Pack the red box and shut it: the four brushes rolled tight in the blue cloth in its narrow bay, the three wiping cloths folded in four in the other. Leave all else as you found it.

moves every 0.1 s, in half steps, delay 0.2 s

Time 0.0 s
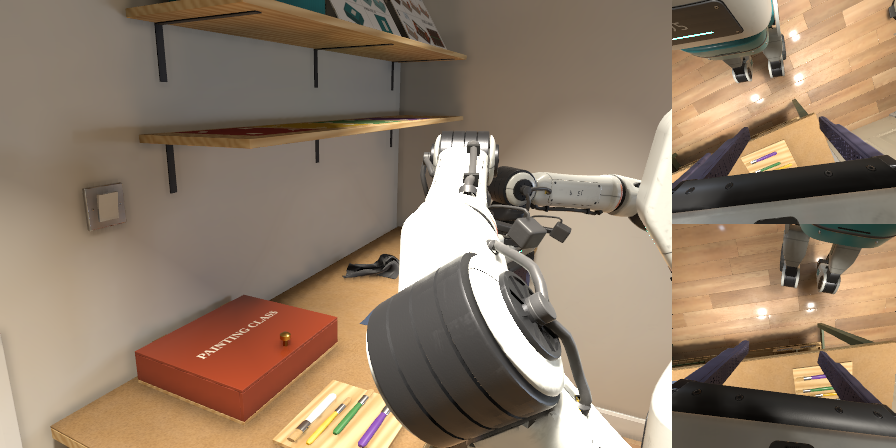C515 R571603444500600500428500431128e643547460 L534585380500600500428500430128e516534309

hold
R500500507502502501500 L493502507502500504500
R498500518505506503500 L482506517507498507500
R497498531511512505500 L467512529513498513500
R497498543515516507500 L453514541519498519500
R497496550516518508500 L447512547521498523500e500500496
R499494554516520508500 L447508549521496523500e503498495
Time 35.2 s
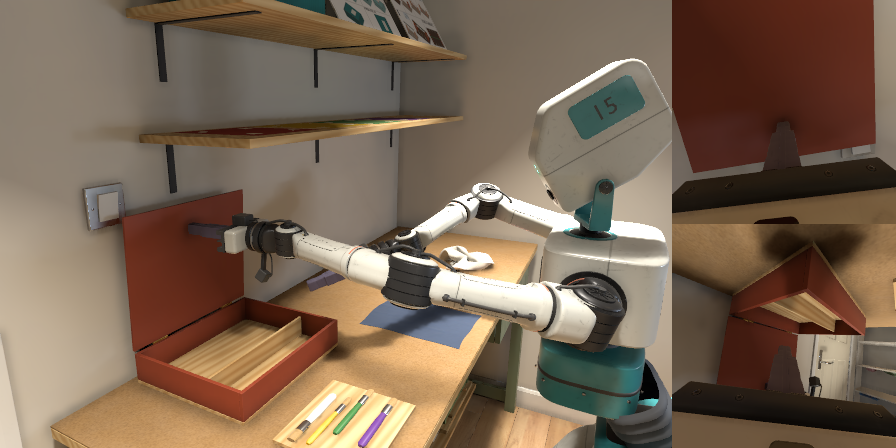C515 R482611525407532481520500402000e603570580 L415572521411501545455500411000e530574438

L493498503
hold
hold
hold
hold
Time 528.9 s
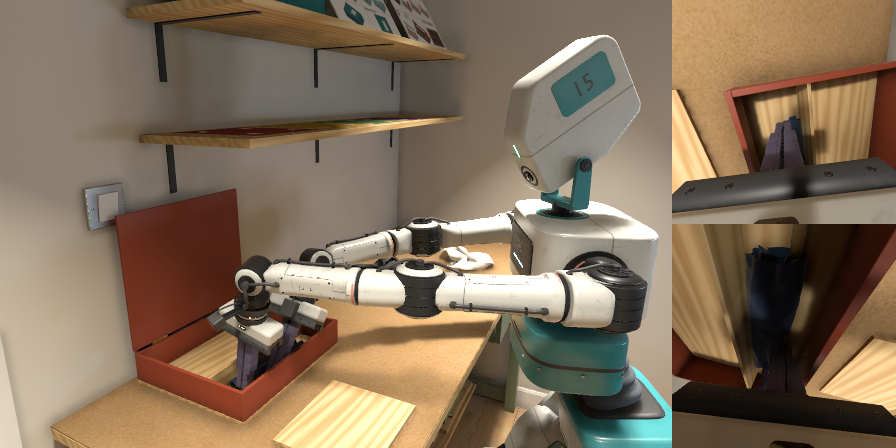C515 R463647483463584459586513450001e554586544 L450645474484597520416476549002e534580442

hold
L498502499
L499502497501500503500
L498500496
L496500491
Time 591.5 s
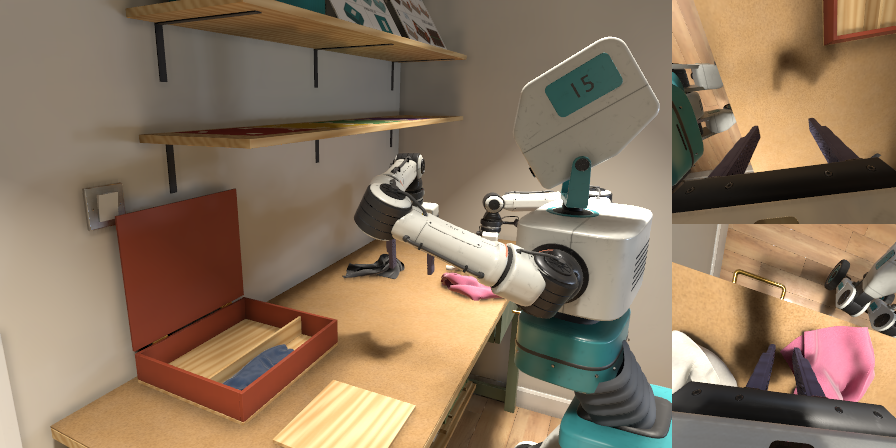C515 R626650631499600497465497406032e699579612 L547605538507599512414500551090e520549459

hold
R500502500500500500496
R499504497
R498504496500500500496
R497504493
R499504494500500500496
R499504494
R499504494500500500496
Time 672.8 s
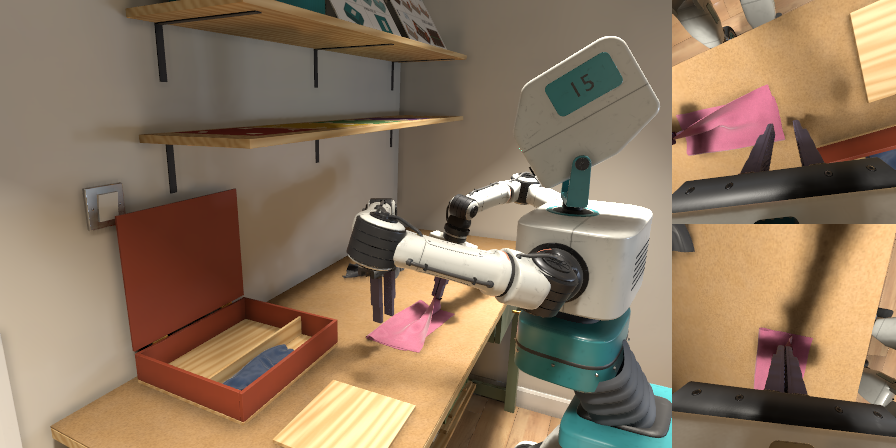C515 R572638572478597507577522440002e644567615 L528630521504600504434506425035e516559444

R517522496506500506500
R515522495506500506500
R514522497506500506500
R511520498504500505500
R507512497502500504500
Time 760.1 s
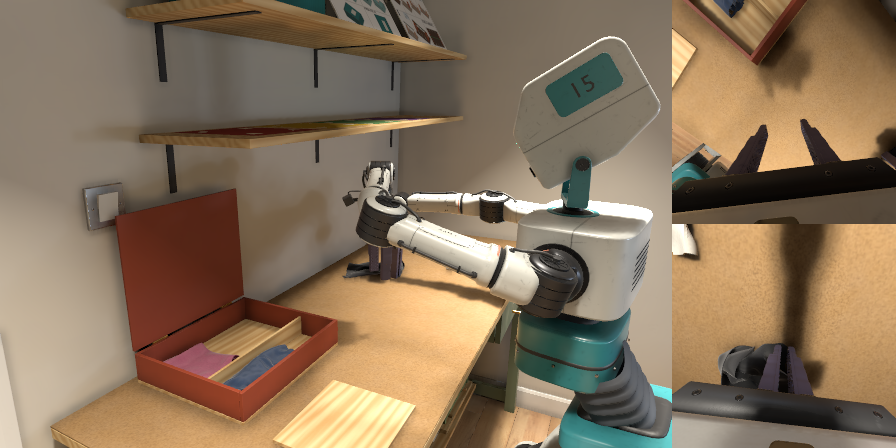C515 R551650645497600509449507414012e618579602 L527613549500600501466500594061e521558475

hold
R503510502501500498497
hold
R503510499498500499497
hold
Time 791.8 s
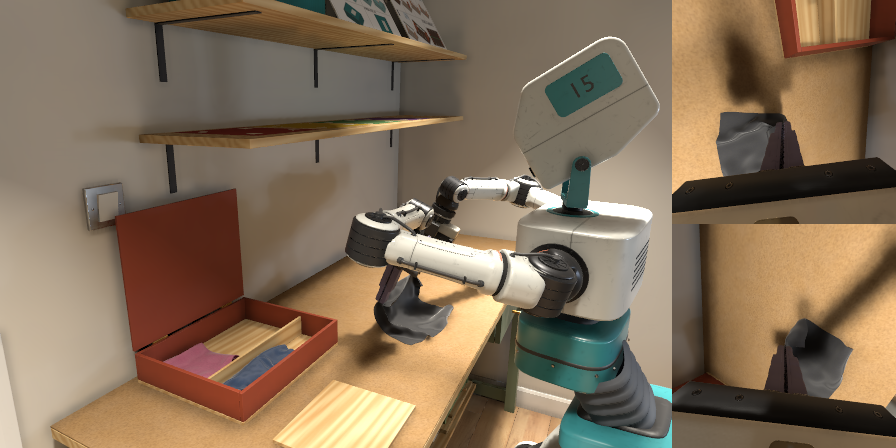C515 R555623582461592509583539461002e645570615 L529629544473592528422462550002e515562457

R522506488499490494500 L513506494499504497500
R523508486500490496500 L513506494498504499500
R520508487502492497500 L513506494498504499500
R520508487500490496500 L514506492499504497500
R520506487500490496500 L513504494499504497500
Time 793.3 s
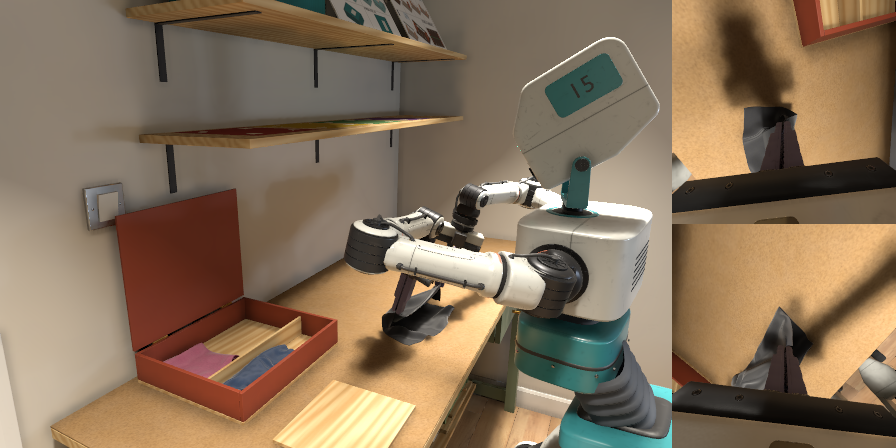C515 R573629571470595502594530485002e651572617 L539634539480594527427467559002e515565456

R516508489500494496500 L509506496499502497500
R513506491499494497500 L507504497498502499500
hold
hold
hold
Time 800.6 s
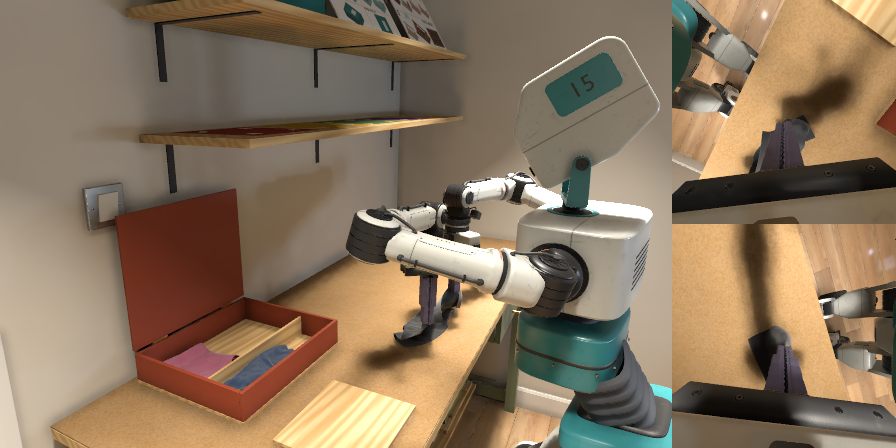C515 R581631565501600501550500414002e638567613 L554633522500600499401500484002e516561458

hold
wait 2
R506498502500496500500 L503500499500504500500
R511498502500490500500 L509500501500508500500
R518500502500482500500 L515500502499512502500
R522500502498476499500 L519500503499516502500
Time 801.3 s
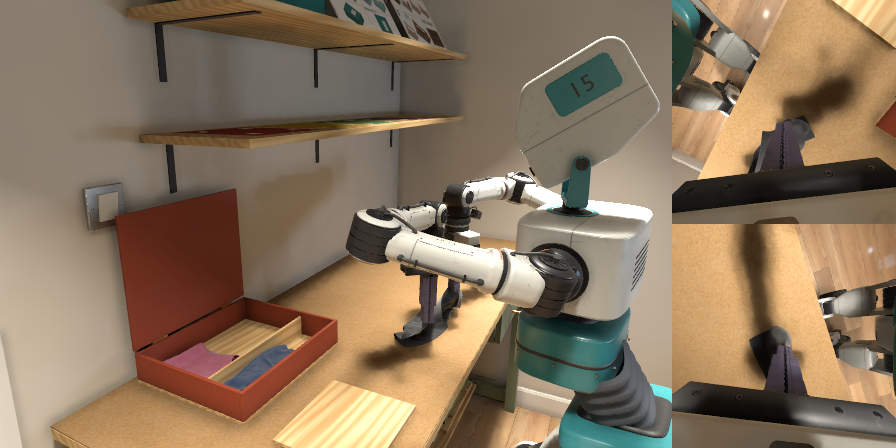C515 R582630565501600501551500414002e639567613 L555633522500600500401500484002e516561458

R525498502498476499500 L522500502500518500500
R523498501500476500500 L522500502501518498500
R523500501500476500500 L521500501500518500500
R523500501500474500500 L521500501500518500500
R523500501500474500500 L521500504500518500500
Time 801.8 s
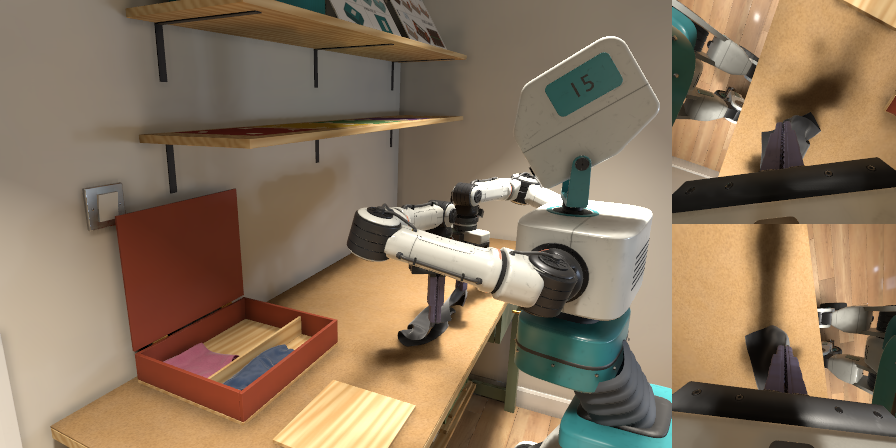C515 R587630565500600500567500426002e643568615 L560633522500600500400500499002e516560462

R521502501500476500500 L519502503500518500500
R521504501498476499500 L519504503500518500500e504492512
R521504501499476497500 L517506504500518500500e504496512
R522504502501474498500 L517504504500520500500
R519504503500476500500 L517504504500518500500
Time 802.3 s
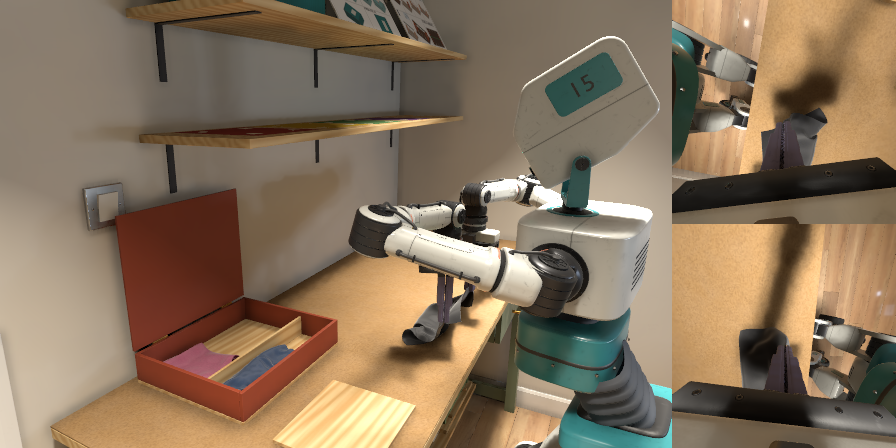C515 R593630566500600500583500444002e648570616 L565634523500600500401500516002e517560466

R518502502500480500500e517496504 L514504504500514500500
R512502500500486500500 L511504502500512500500
R506502502 L504502500
R502500501500498500500
R500500500
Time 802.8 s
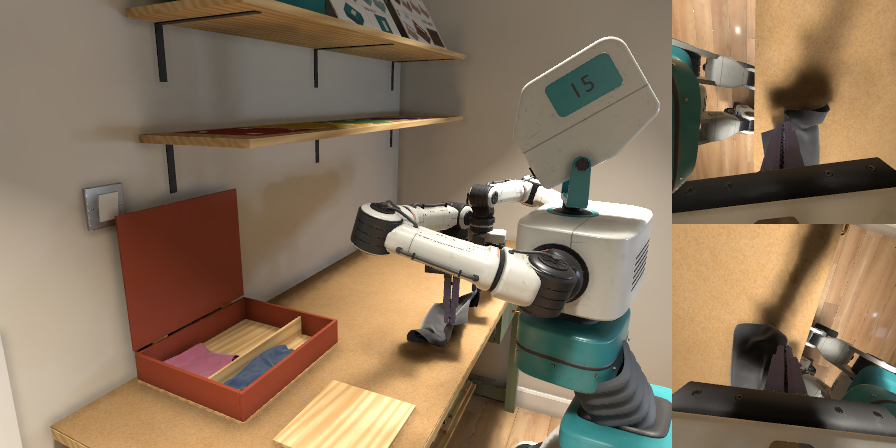C515 R598631566500600500592500461002e652570617 L569635524499600500405500531002e518560470

hold
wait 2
R498504499500498500500 L498504499500502500500
R498508496500496500500 L496508500500504500500
R495512492500494500500 L493512500500506500500
R494516491500494500500 L493514500500508500500
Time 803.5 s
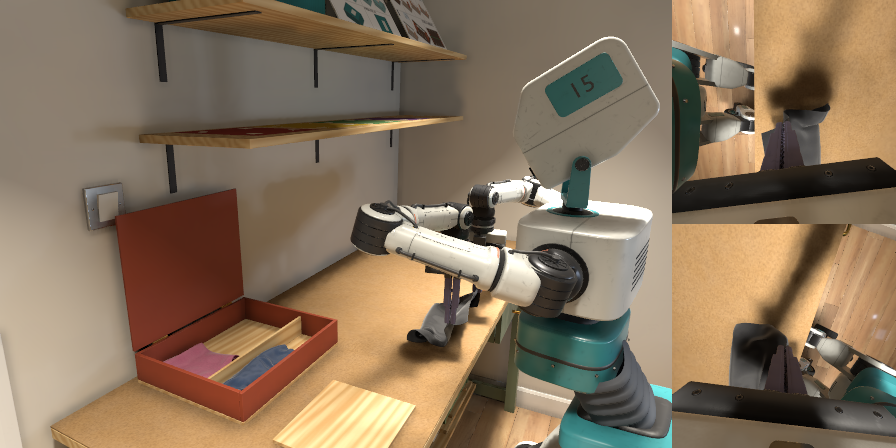C515 R598632566500600500593500462002e652571617 L569635524500600500405500532002e518561470

R493518493500494500500 L493516500500508500500
R493518493500492500500 L493516500500508500500
R490516489 L491514499500508500500
R489514488 L491514499500508500500
R489512488 L490514501500506500500
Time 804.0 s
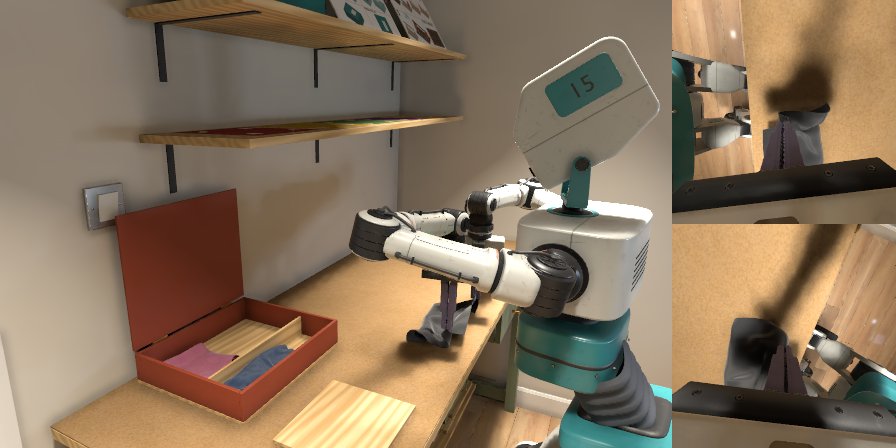C515 R596636564500600500595500468002e649573617 L568639524500600500408500538002e517563469

R488512490 L487512501500506500500
R486512489 L486510500500506500500
R487512487 L487512499500504500500
R488512490 L488512500500504500500
R488512490 L487512501502506501500
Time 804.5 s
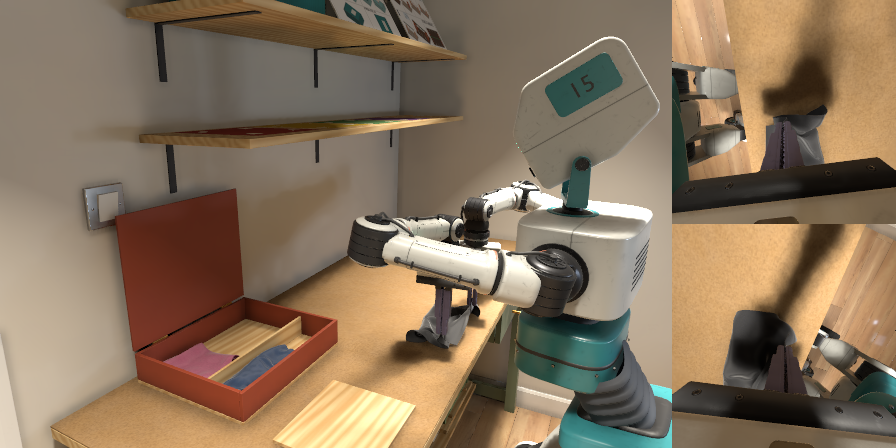C515 R593640561500600500595500469002e644574616 L564642524500600500410500544002e516566467

R488512490 L486512500502506501500
R486512489 L487512499500504500500
R486510489 L488512500500504500500
R486510489 L488512500500504500500
R490510489 L490510501500504500500
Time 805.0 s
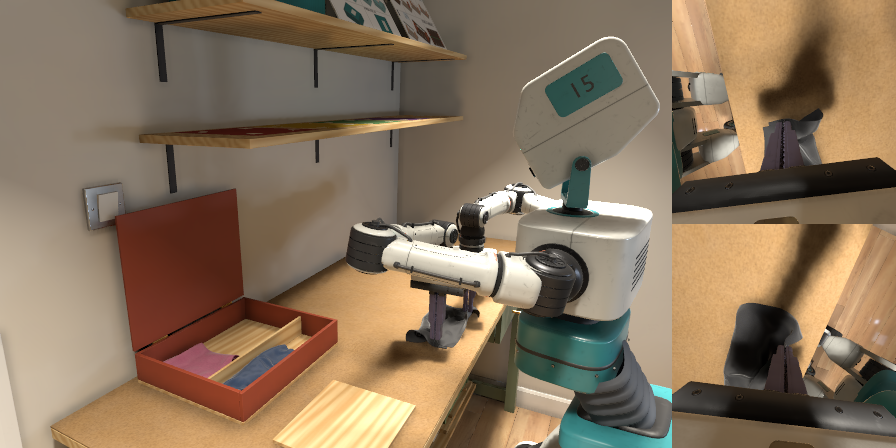C515 R589643558500600500595500469002e639576614 L561646524500600500412500548002e515568465

R493508493 L493508500
hold
hold
hold
R500500500500500500510 L497500501500500500510
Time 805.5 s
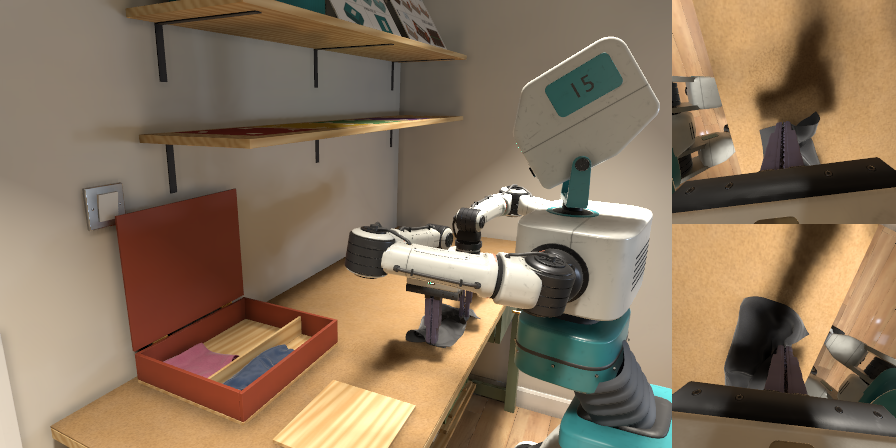C515 R587645555500600500595500469002e636577613 L559648524500600500414500550002e515570464

R497500501500500500507 L496500502500500500507
L496500502
R497498501 L496500502
R497498501500500500503 L495500504500500500505
R496498502500500500508 L495500504500500500511
R496500502 L496498502
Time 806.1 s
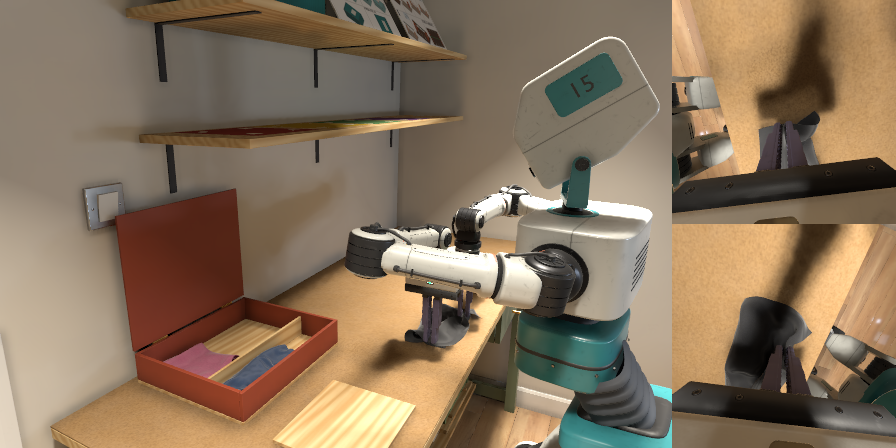C515 R586645556500600500595500469008e635577613 L558648524500600500414500550009e515570464

R497500501500500500510 L496498502499500502513
R497500501 L493500503
L496500502
hold
hold
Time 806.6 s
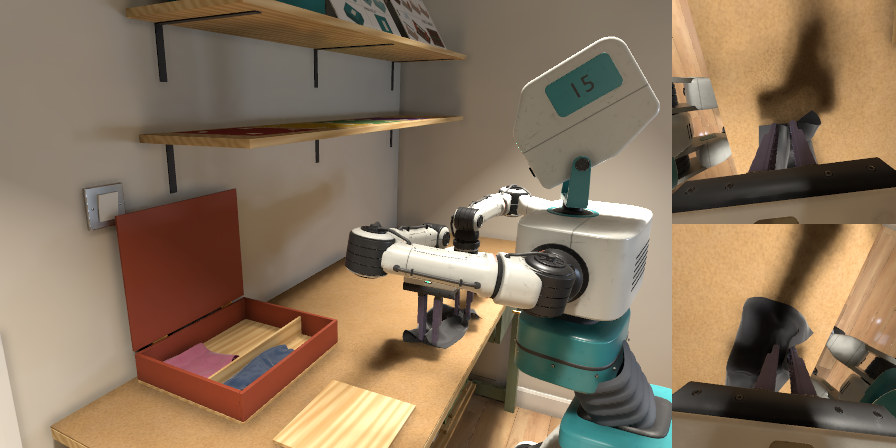C515 R586645556500600500595500469018e635577613 L557648525499600500414500550022e515570464

R500492500 L500496500
R500484500500502500505 L500490500500502500503
R501474503 L501484498501502498503
R501468503500502500508 L501482498
R500466500502504501500 L500480500
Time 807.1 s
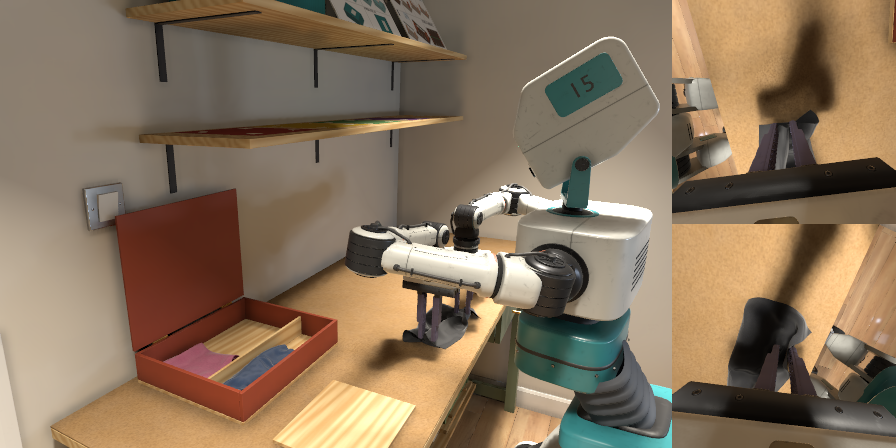C515 R586642556500600500595500468018e635576612 L556646525499600500414500551022e515569464

R502468501502506501510 L502480501500500500504
R505480503500512500500e506482502 L503480499e504482500
R508492505500522500500 L501480498
R511500505498528499500 L501480498
R513502506498530499504 L501480498500500500504
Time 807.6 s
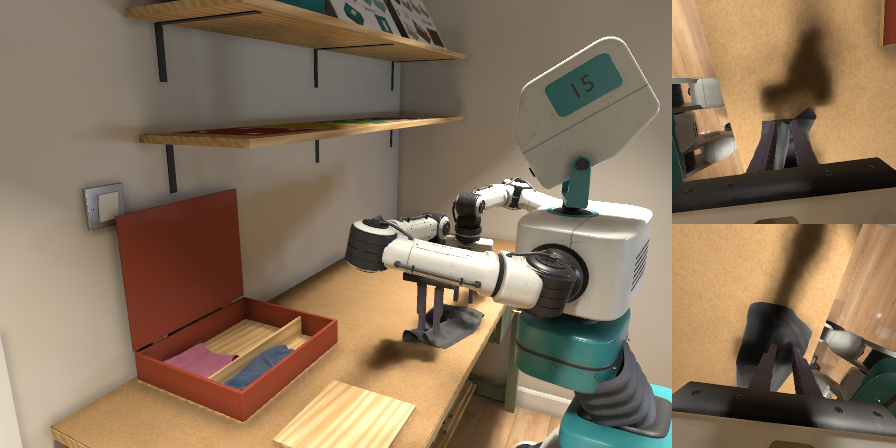C515 R586635557499600501592501461028e636571613 L557640525500600501414500551026e515566463

R512504507500530500500 L506486499
R512504507500528500500 L512492496
R513502506500528500500 L516498494
R513502506500530500503 L517500492500500500504
R512502507501530498500 L519502493
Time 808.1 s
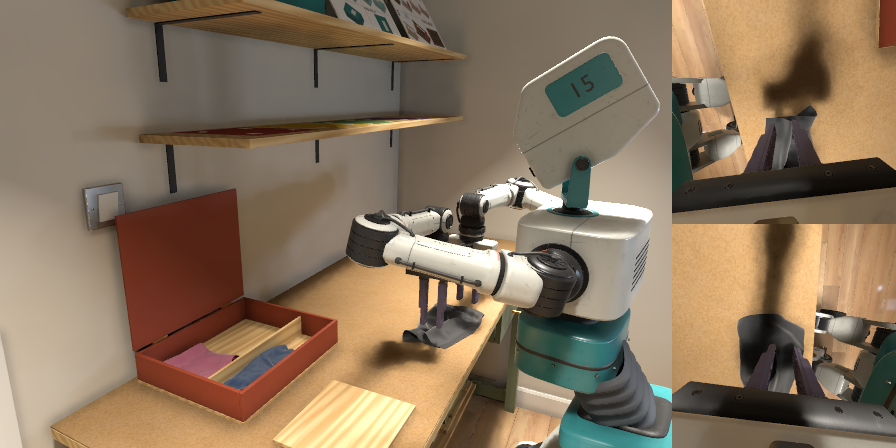C515 R590636559500600500578500437032e640571614 L559637524500600500414500551030e516564462

R512504507501530498500 L519502493
R513504506500530500500 L519502493
R513502506500530500504 L520500491498500499505
R513502506500528500500 L519500493
R510502506500528500500e513490501 L519502493
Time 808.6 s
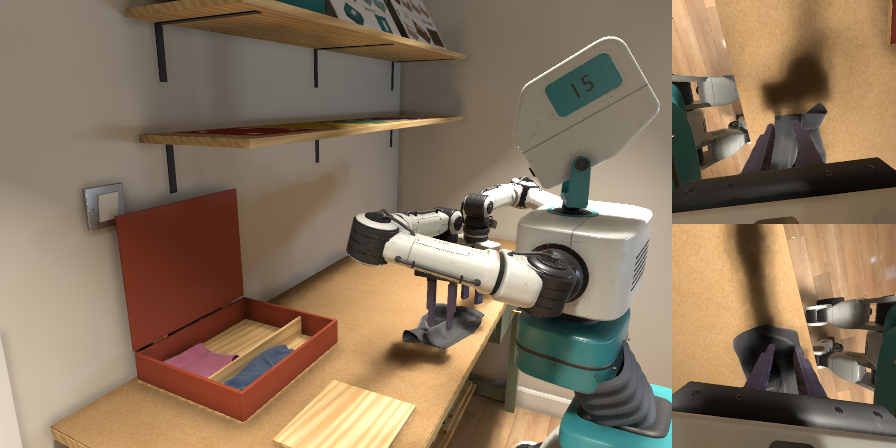C515 R593636560500600500556500417039e643571615 L564637522500600500414500551039e516563464

R508502505500524500500e512492503 L516502494
R508502503500516500500 L510500495
R503502502500508500500
hold
R500500500 L500500500
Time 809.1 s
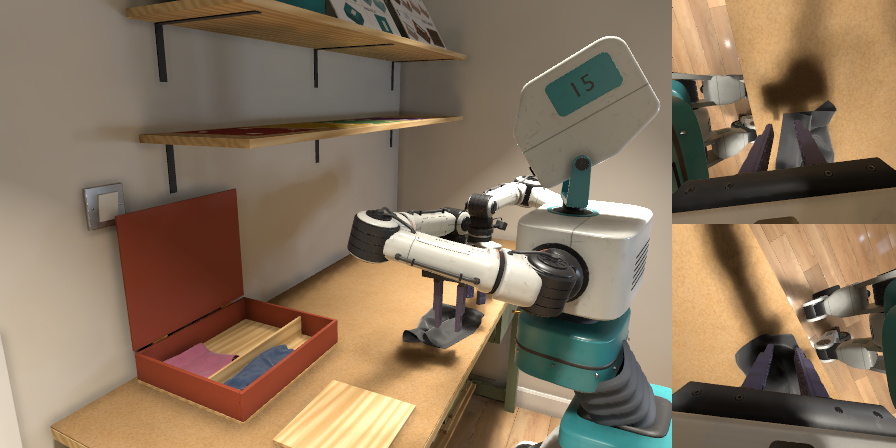C515 R596637561500600501538501407039e647570616 L568637520500600500414500551039e516563466

hold
hold
R501504498500494500500 L500504500500502500500
R502508497500486500500 L500508500500506500500
R502512497500480500500 L498514499500510500500
R505516496500474500500 L497516501500512500500
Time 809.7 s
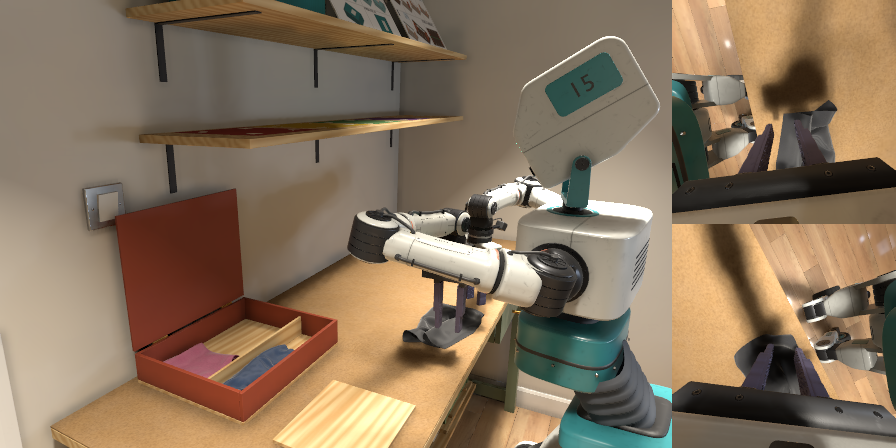C515 R596637561500600500540500408039e647571616 L568638520500600500414500552039e516563466

R505518496498472499500 L497516501500512500500
R505518496498470499497 L497516501500512500497
R505518496500470500500 L497518501500512500500
R506518494500472500500 L497518501500512500500
R504518493500472500500 L497518501502512501500
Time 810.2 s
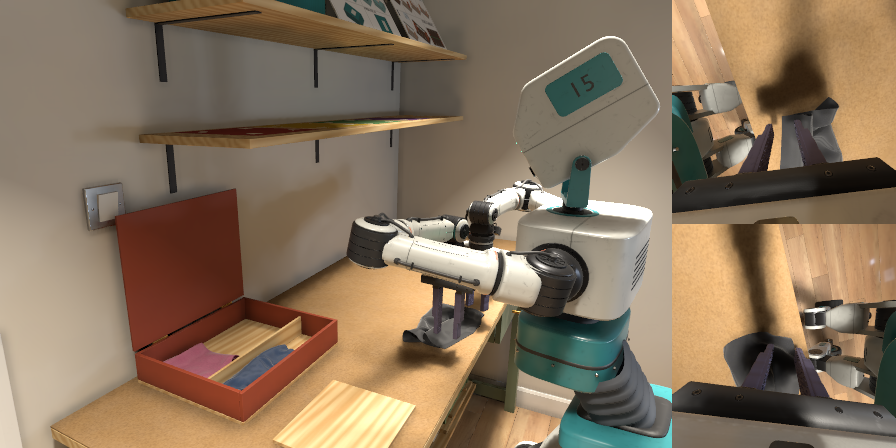C515 R597642560500600500562499422039e647574616 L567642521500600500421501561039e516566466

R503518495500472500500 L497518501500512500500
R505518496500472500500 L497516501500514500500
R506518494500472500497 L499516502500512500500
R503514495500476500500 L500514500500510500500
R502508497500484500500 L498510499500508500500
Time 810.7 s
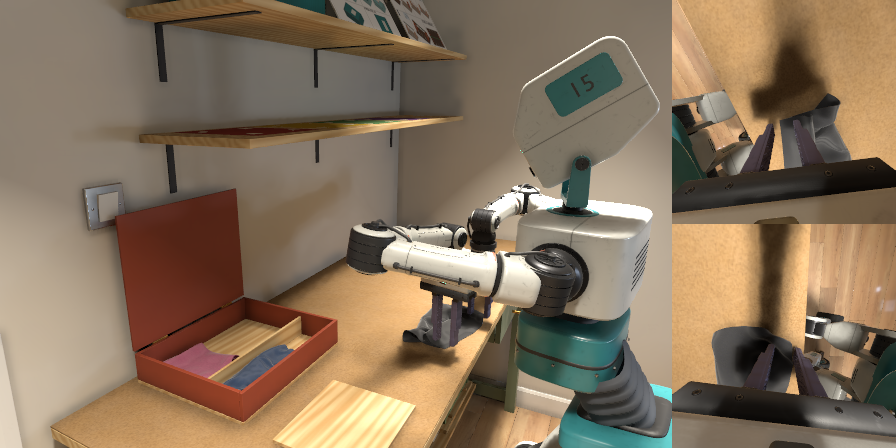C515 R598647559501600500581499441033e646577617 L566647521500600500429500570036e515569466

R501504498500492500500
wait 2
R500500500500500500503
hold
R500502500 L500502500
L500504500
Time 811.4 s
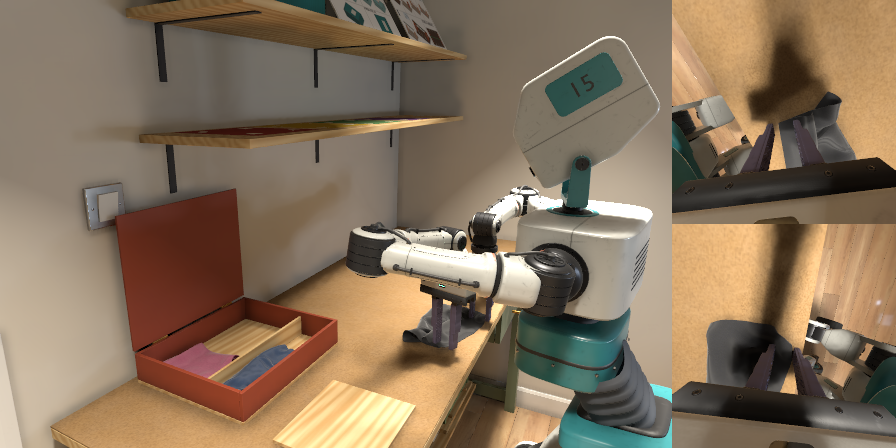C515 R599649558501600500587499450033e646578616 L566649521500600500432500573036e515570467

R500502500 L500506500
R500502500 L500506500
R500504500 L500506500
L500508500
L500506500
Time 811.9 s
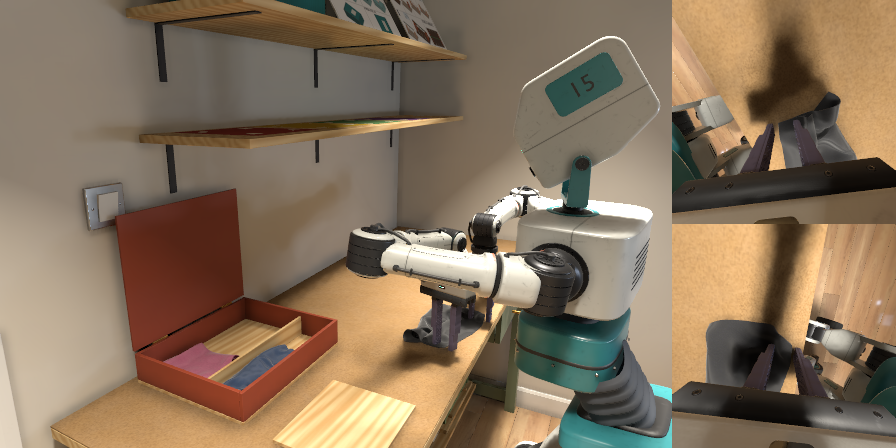C515 R599649558501600500587499450036e646579616 L566650521500600500432500573036e515571467

R499502502
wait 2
R500500500
hold
R500500500500500500496 L500506500501500498496
R497502501 L499506502
R496502502500500500496 L498506503498500499496
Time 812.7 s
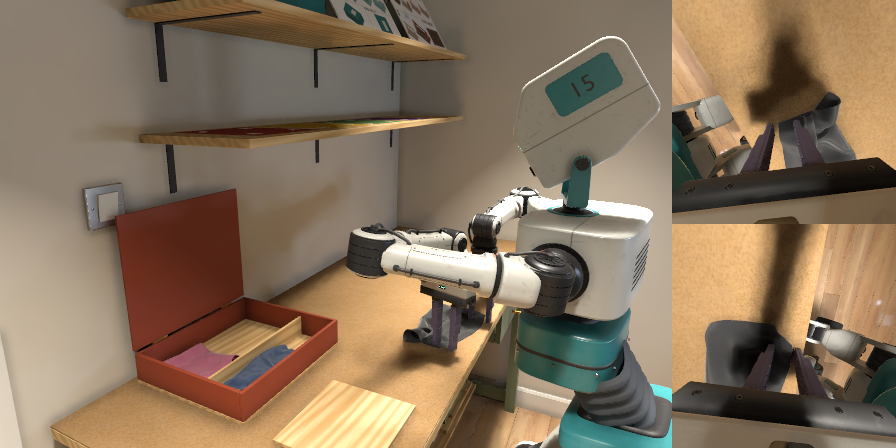C515 R599650558501600500587499450036e646579616 L566650521500600500432500573035e515571467

R496502502 L497506505
R495502504500500500496 L495506504
R495502504 L495504504501500498496
R496504502500500500496
R496504502500500500496 L497506505498500499496
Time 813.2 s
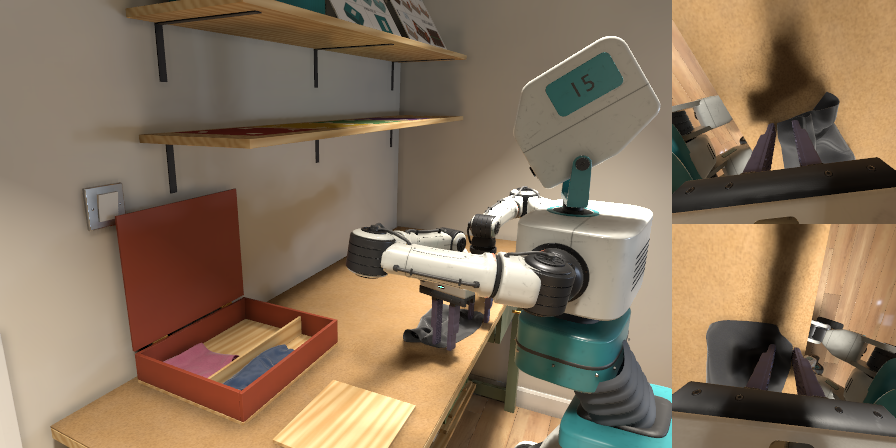C515 R598650559501600500587500450032e645579616 L566650521500600500432500573031e515571467

R493504503 L496506507
R493504503498500499496 L495506504500500500496
R495506504 L495506504
R496506502500500500496 L495504504498500499496
R495506504 L494506506
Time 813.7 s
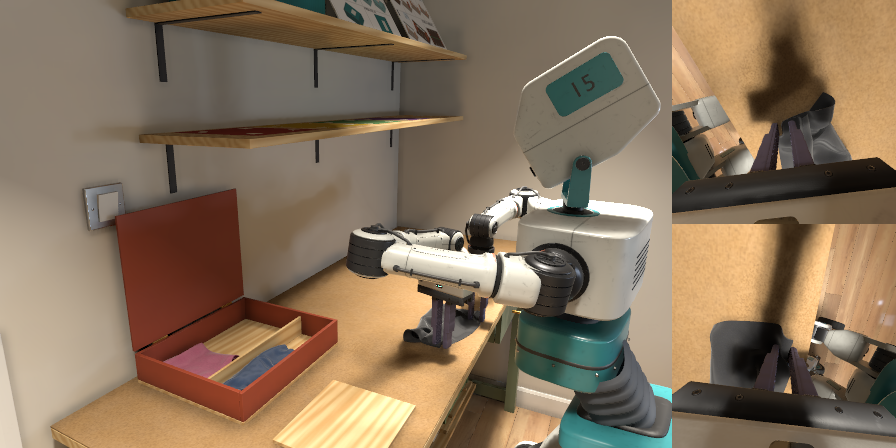C515 R597650559500600500587499450019e645579616 L565650522500600500432500573019e515571467

R495504504500500500496 L495506504500500500496
R493504503 L495506504
R496506502500500500496 L498506503500500500497
R496504502 L496506502
R497504501500500500497 L496506502498500499497
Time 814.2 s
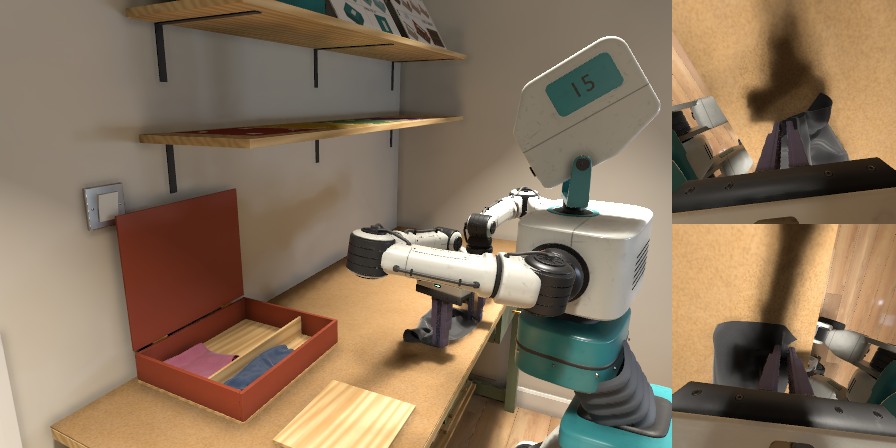C515 R596650560500600500587500450013e645579616 L564650523500600500432500573010e515571467

R499506502500500500497
R499506502500500500505
R499504502
L499506502500500500497
hold
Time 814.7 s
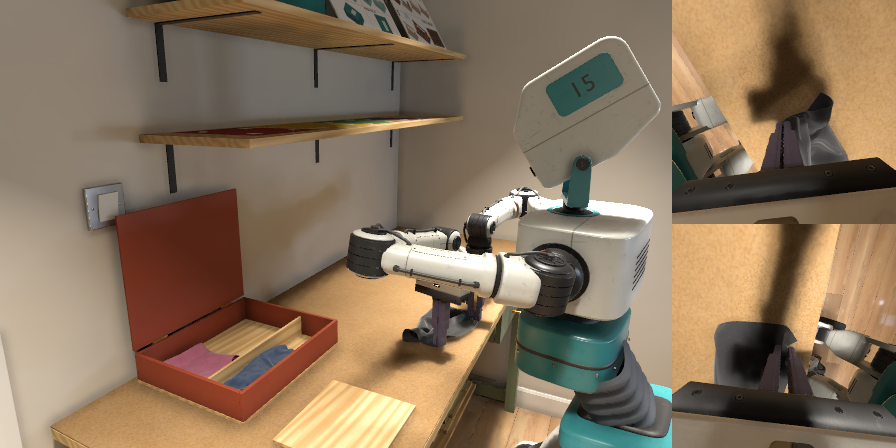C515 R595650560500600500587500450012e645579616 L564650524500600500432500573002e515571467

hold
L499504502501502498505
hold
L499506502500500500500
hold
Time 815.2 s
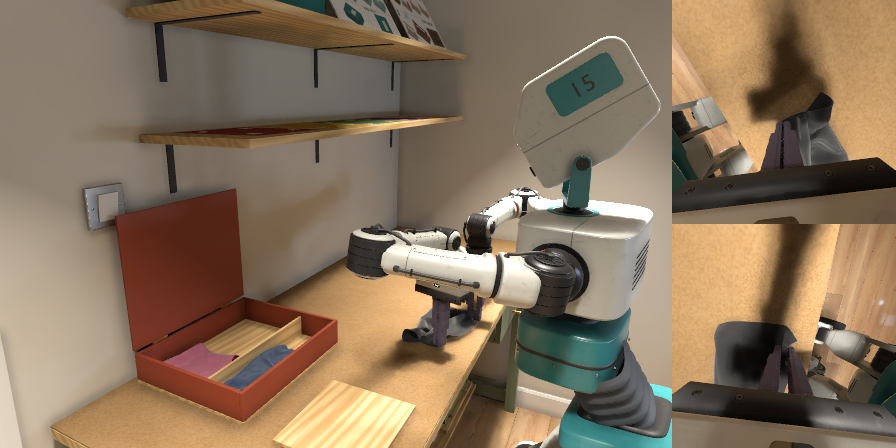C515 R595650560500600500587500450012e645579616 L564650524501600500432500573001e515571467

hold
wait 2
R500502500501502498510
R504500498501502498513
R507496497 L500504500
R509492496498500499519
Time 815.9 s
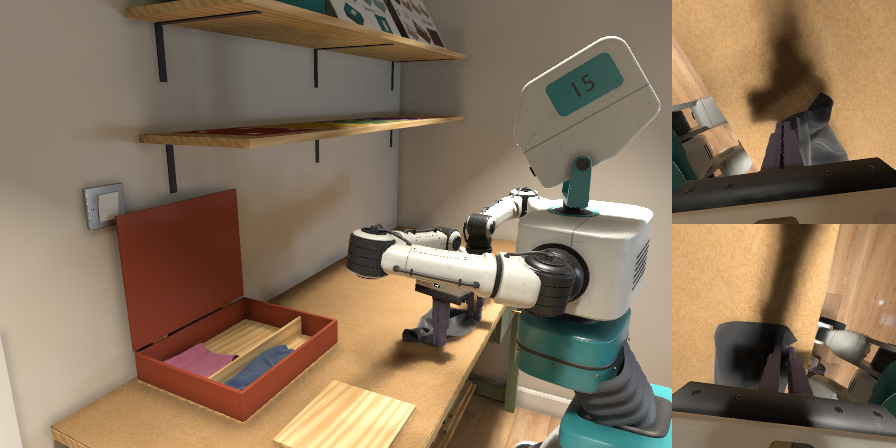C515 R595650560500600500586500450012e645579616 L564650524500600500432500573002e515571467

R508492495
R505490496500500500503 L499502502
R503488499
R502488501 L500500500
R502488504
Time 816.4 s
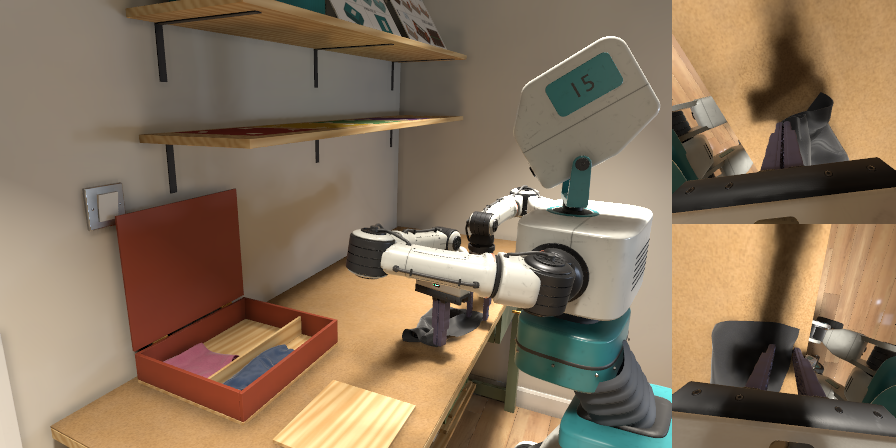C515 R597648559501600500586499449033e645578616 L564650524500600500432500573002e515571467

R502488504500500500503 L498500499
R502488504
R501490506 L500498500
R505494508
R505496510
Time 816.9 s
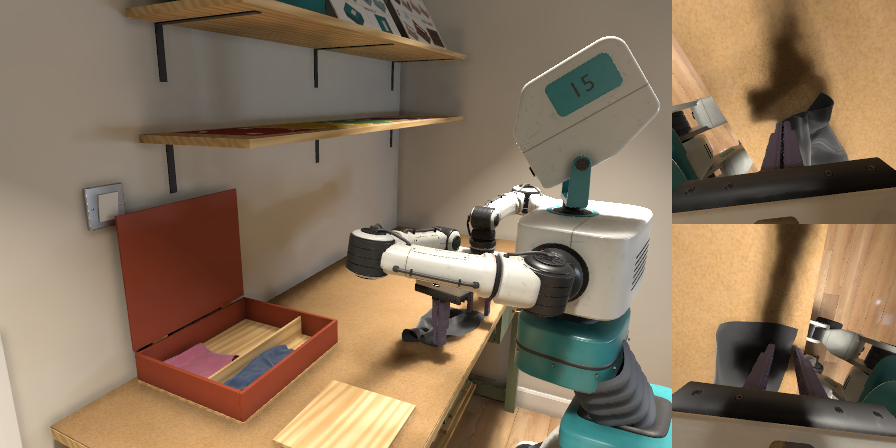C515 R598645560500600500586500449036e647577617 L563649524500600500432500573002e515571467

R507496511 L500498500
R505496510
R505496508
R503498507
hold
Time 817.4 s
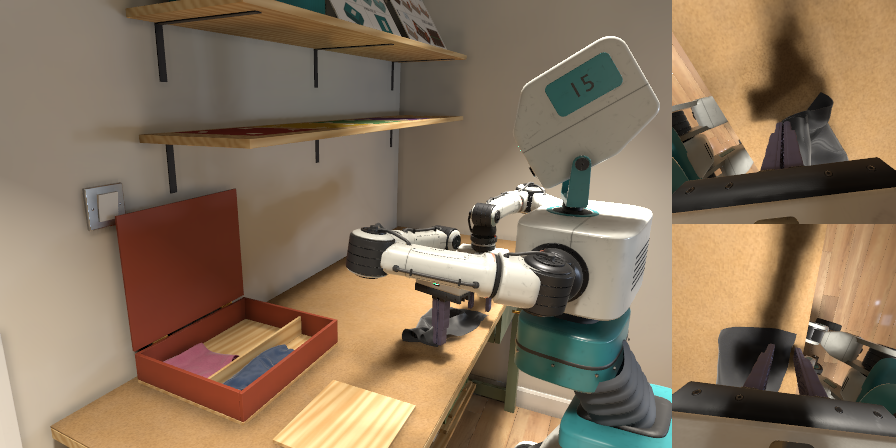C515 R599643562501600500586499449036e650576617 L563649524500600500432500573002e515571467

hold
R500500500
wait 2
R503504502500502500500
R506508502500502500497
R510514504500504500500
R513516506500506500500
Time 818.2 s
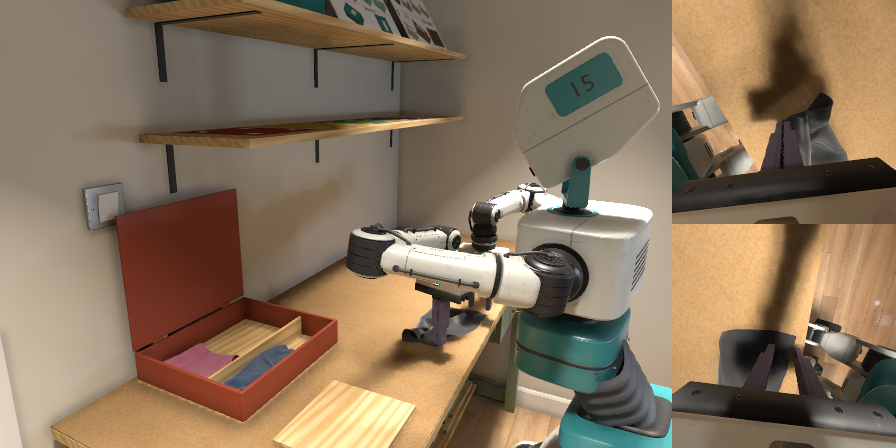C515 R600643563501600500586499449036e651576618 L563649524500600500432500573002e515571467

R515518507500506500500
R512518507500506500500
R508514505
R507510504500502500500
R505506503500502500500
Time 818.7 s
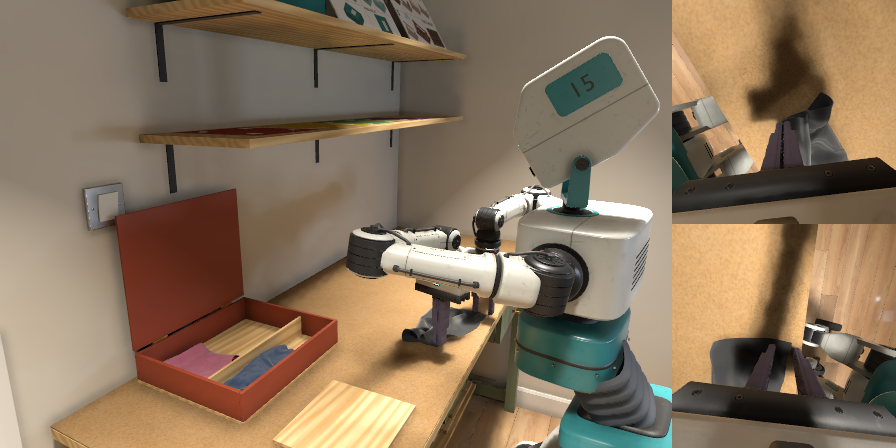C515 R603647565501600500583500445033e655579619 L563649524500600500432500573002e515571467

hold
hold
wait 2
R500502500
hold
R500502500
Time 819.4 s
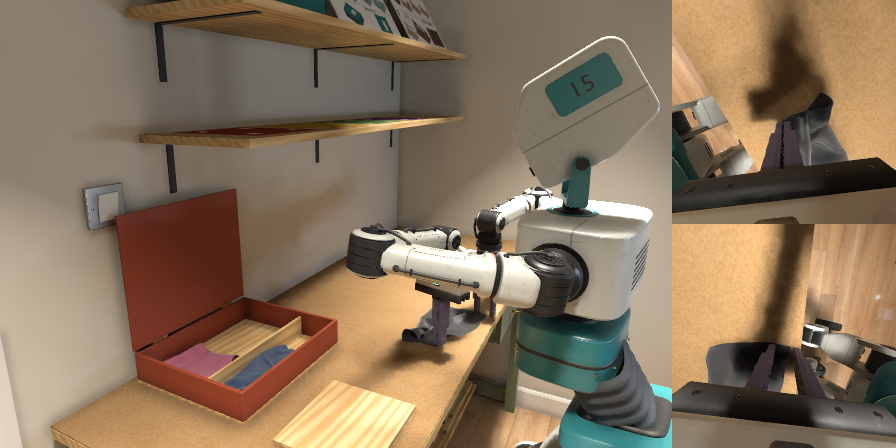C515 R604649565501600500583499444033e657579619 L563649524500600500432500573002e515571467

R500502500
hold
R500502500
R500504500
hold
R498502499
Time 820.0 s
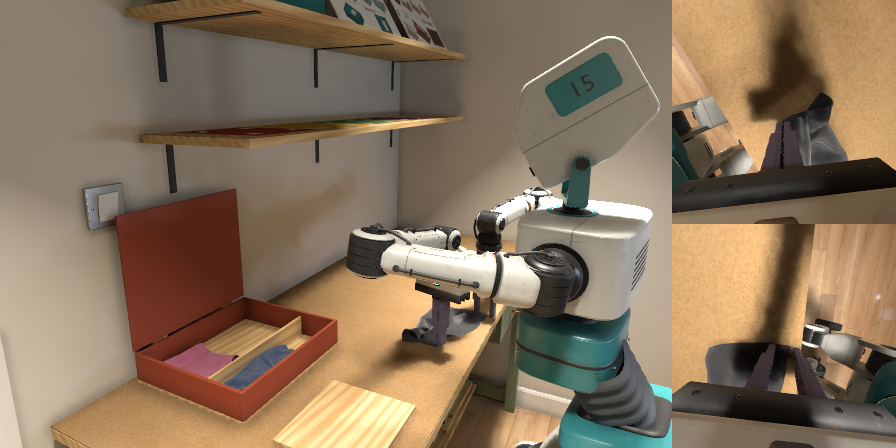C515 R604649565501600500583499444033e657580619 L563649524500600500432500573002e515571467

hold
R500500500
hold
R500500500500500500495
R497502501
R495502504
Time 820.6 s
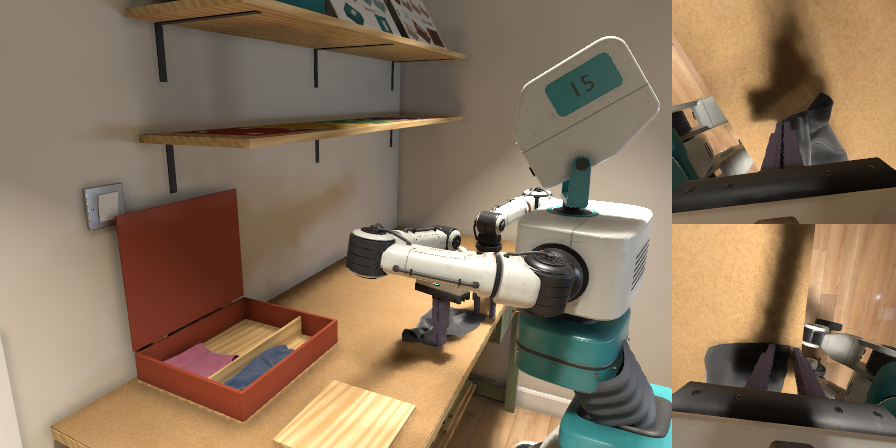C515 R604650565501600500583499444033e657580619 L563649524500600500432500573002e515571467

R495502504
R495502504
R495502504500500500496
R495502504
R496504502500500500496
